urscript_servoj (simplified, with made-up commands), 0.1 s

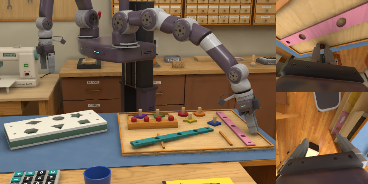R joints -12 14 31 123 0 13 12, 323 -132 167, 0 0 -100, 0 100 0, 94. L joints 106 83 7 40 -6 30 15, -119 786 28, -15 31 -94, -91 -42 0, 17. Torso joints 841. Base. Camera 925 1455 501, -57 -77 -27, -80 60 0
right: servoj([-0.2050, 0.2465, 0.5336, 2.1394, -0.0009, 0.2229, 0.2056])
right: rq_move(0)
left: servoj([1.8420, 1.4499, 0.1258, 0.6980, -0.1132, 0.5195, 0.2534])
left: rq_move(209)
set_torso([0.841])
set_base([0.000, 0.000, 0.0000])

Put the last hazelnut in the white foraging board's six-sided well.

left: servoj([1.8433, 1.4306, 0.1296, 0.7110, -0.1118, 0.5216, 0.2508])
left: rq_move(220)
set_base([0.000, 0.000, 0.0002])
